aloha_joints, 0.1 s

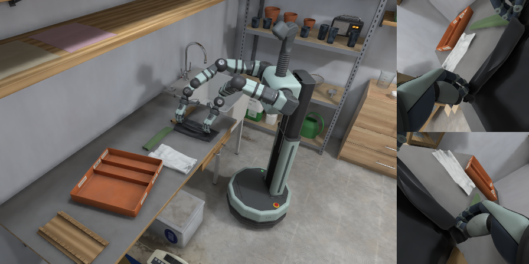R joints 97 15 52 58 21 -22 -79, 650 -74 922, 1 1 -100, 61 79 1, 0, tips 15 39 102, 19 47 105, 5 45 104, -11 42 102. L joints 111 -17 47 90 75 -1 56, 487 36 919, 0 2 -100, -71 -71 -2, 0, tips 15 -45 99, 20 -51 106, 3 -45 104, -11 -43 102. Torso joints 783. Base. Camera 740 1450 2039, -11 -78 -62, -99 11 3
[1.943, -0.294, 0.827, 1.562, 1.304, -0.018, 0.973, 0.00, 0.015, -0.045, 0.099, 0.020, -0.051, 0.106, 0.003, -0.045, 0.104, -0.011, -0.043, 0.102, 1.691, 0.269, 0.912, 1.005, 0.363, -0.388, -1.386, 0.00, 0.015, 0.039, 0.102, 0.019, 0.047, 0.105, 0.005, 0.045, 0.104, -0.011, 0.042, 0.102, 0.783, 0.000, 0.000, 0.000]

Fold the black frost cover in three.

[1.941, -0.295, 0.826, 1.561, 1.304, -0.017, 0.974, 0.00, 0.017, -0.064, 0.086, 0.016, -0.028, 0.095, 0.004, -0.038, 0.100, -0.011, -0.043, 0.102, 1.693, 0.276, 0.911, 1.015, 0.362, -0.383, -1.387, 0.00, 0.018, 0.065, 0.085, 0.016, 0.027, 0.095, 0.004, 0.036, 0.100, -0.011, 0.042, 0.102, 0.783, 0.000, 0.000, -0.001]
